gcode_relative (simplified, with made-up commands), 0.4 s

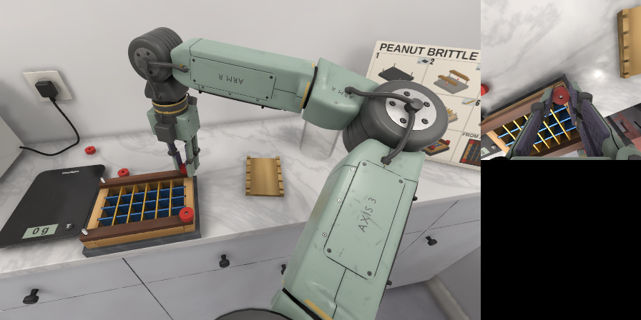R 599 197 83, 1 -1 -100, -14 -99 1, 26. Base. Head 9 43. Camera 238 12 450, 73 11 -68, 15 -99 0

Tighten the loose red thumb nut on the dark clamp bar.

G91 G1 X-0.1 Y-0.3 Z0.0 A0.3 B0.2 C-13.1 S0.0
